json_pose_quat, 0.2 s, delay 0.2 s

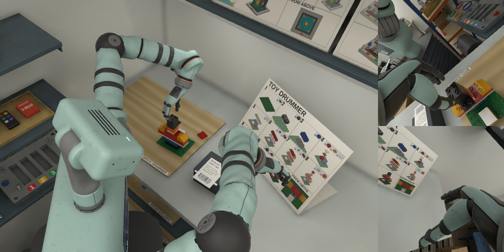R 461 85 326, 0 0 -100, 100 0 0, 81, tips 13 -10 103, 18 89 104, 3 90 105. L 231 503 195, 1 0 -100, 66 75 1, 41, tips 12 -13 104, 17 -66 105, 4 -66 105. Base. Camera 194 -455 1140, 7 68 -73, 100 -9 1
{"right": {"position": [0.461, 0.085, 0.326], "rotation": [0.000, -0.707, -0.707, 0.002], "gripper": 0.081, "thumb": [0.013, -0.010, 0.103], "index": [0.018, 0.089, 0.104], "middle": [0.003, 0.090, 0.105]}, "left": {"position": [0.231, 0.503, 0.195], "rotation": [0.003, 0.355, 0.935, 0.002], "gripper": 0.041, "thumb": [0.012, -0.013, 0.104], "index": [0.017, -0.066, 0.105], "middle": [0.004, -0.066, 0.105]}, "base": [0.000, 0.000, 0.000]}

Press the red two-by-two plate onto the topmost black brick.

{"right": {"position": [0.461, 0.086, 0.326]}, "left": {"position": [0.232, 0.504, 0.194], "rotation": [0.002, 0.355, 0.935, 0.001], "thumb": [0.012, -0.012, 0.104], "index": [0.017, -0.067, 0.106], "middle": [0.004, -0.064, 0.105]}}
